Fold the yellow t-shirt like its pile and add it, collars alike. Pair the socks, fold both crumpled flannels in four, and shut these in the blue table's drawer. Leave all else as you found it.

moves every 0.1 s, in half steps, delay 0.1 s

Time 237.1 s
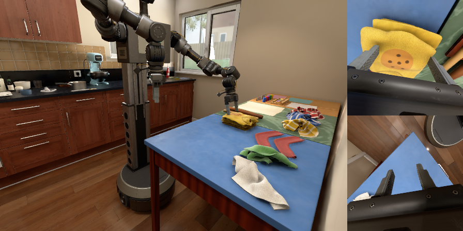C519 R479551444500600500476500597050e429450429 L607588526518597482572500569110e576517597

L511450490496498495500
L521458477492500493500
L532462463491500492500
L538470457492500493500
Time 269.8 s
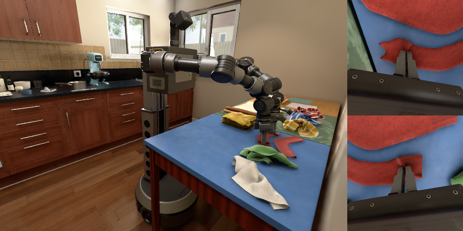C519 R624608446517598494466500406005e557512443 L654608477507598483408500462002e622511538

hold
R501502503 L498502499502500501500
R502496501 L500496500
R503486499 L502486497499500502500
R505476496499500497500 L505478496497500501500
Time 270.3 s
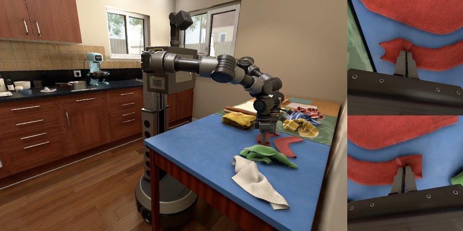C519 R624607446516598494466500406005e557511443 L654607477507598484408500462002e622511538

R506472494499500495500 L506472494496500500500
R507474492499500495500 L507474492495500497500
R512478488499500495500 L510478487493500496500
R514482488497500493500 L514482485492500498500
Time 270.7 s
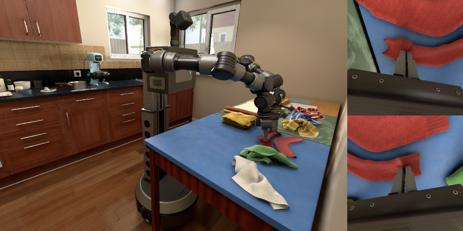C519 R625602445520598493466500406005e556508440 L656602475508598481408500462002e623508539

R517486484498500492500 L517486484492500498500
R518488483498500492500 L518486483492500498500
R516490482498500492500 L516490482493500496500
R513492482497500493500 L515492483495500497500
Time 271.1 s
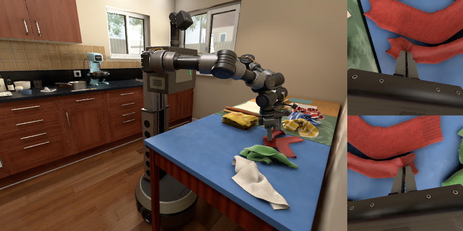C519 R629599441525596491466500406005e556507439 L659599472510597476407500462002e622507539

R511494486 L513496487497500498500
R511496490499500497500 L509498489497500498500
R506498494
hold
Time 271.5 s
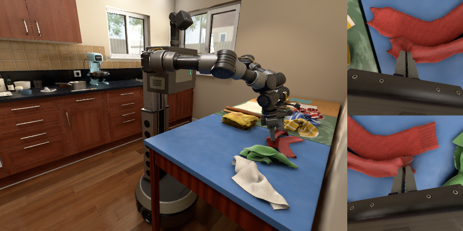C519 R631598439527596491466500406005e555507439 L661599470511596474408500462002e622508538

R500500500
hold
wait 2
R498496492498500499500 L499496495
R499492483499500497500 L498490487497500501500
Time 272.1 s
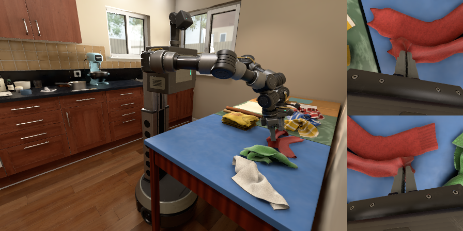C519 R631598439527596491466500406005e555507439 L661599470511596474408500462002e622508538

R499488471499500495500 L498486480496500500500
R500486465499500495500 L500484477494500499500
R500488465497500493500 L502486478495500497500
R503490469 L505486480495500497500
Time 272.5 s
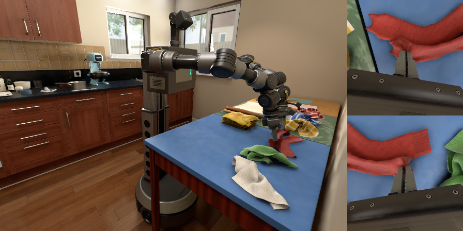C519 R631596433530595490466500406005e553505434 L661596466511595471407499462002e621507536

R507494474499500495500 L506488483495500497500
R507496476497500493500 L508490484494500499500
R508498479497500493500 L509494485492500498500
R509500485499500495500 L508496486
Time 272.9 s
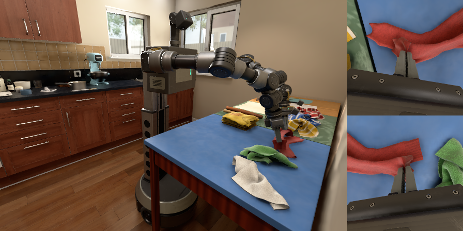C519 R632595428534593488467500406005e552505432 L662594462513594467407499462002e620508535

R512506488499500495500 L512498491495500497500
R513514494498500496500 L516500493
R515522498498500496500 L520504498495500497500
R520526502498500496500 L521504501
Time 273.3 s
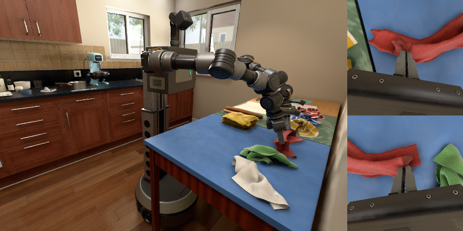C519 R634597426537592487466500406005e552508433 L664594460514592464407500462002e620509534

R519528504498500496500 L523506505496498500500
R519524504498500496500 L521508501496500500500
R519522504 L521514501497500498500
R517520506500500496500 L517516499
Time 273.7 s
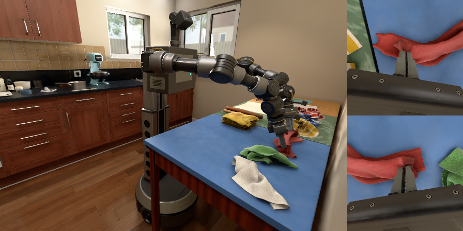C519 R638602427539591486467500406005e554514437 L669595461515591462407499462002e619512534

R516516505 L514520497497500498500
R511510502498500496500 L510524495
R509506501 L508528495497498498500
R503506502499502497500 L506528494
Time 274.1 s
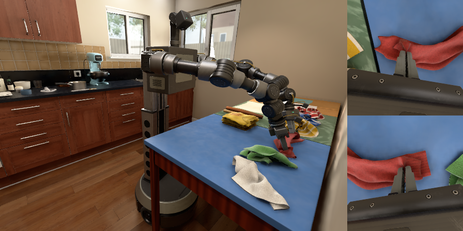C519 R641605427541590485467500406005e555517440 L671599460516590460407500462002e617518531

R502504501 L503524495
L500522493
L499516495
L498512496
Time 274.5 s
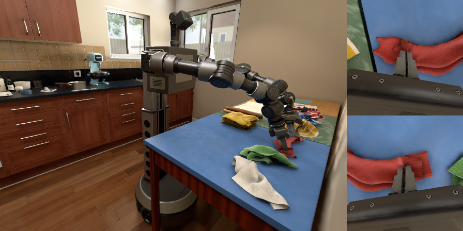C519 R641606427541590485466500406005e555518440 L672604459516590460408500462002e613524528

hold
hold
hold
hold
L502494501
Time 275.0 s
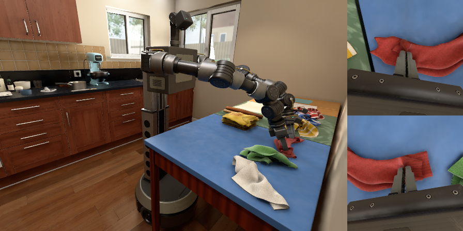C519 R641605428541590485466500406005e555517440 L672605459517590460408500462002e612525528

L501486503
L502474504500502500500
L501466503
L499462502
